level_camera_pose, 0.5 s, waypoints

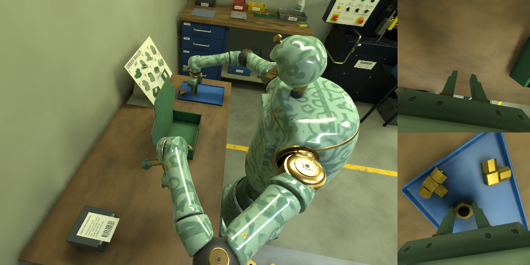R 25 789 1079, 1 100 0, 43 -1 90, 40. L -43 664 340, 0 100 0, 20 0 98, 30. Base. Camera 1609, 5 74 67, 100 -7 0
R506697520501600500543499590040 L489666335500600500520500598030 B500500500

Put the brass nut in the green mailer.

R509676505501600501533499594030
